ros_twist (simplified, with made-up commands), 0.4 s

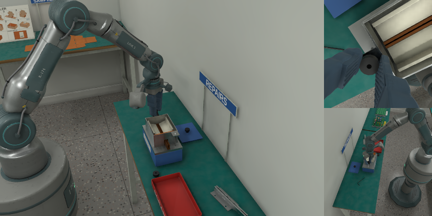R 524 254 154, -1 0 -100, -60 -80 0, 24. Base. Camera 438 -901 898, 9 84 -53, 99 -13 -3

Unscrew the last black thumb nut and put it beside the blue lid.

twist: {linear: {x: 0.024, y: -0.005, z: 0.000}, angular: {x: -0.01, y: 0.01, z: 2.02}}
gripper: {position: 0.020}
cmd_vel: {linear: {x: 0.000, y: 0.000}, angular: {z: 0.000}}
